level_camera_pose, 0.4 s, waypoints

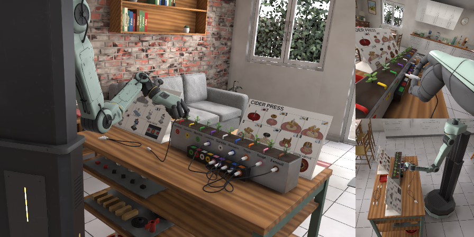R 43 423 1462, 47 88 11, 67 -27 -69, 0, tips 22 41 129, 26 67 130, 8 54 75, -14 52 67. Base. Camera 1468, 2 28 96, 100 -5 0
R511606616547588511567473431000t500500500i500500500m500500500r500500500 B500500500

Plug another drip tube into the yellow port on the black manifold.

R517626604542591506563475427000t504519490i502483489
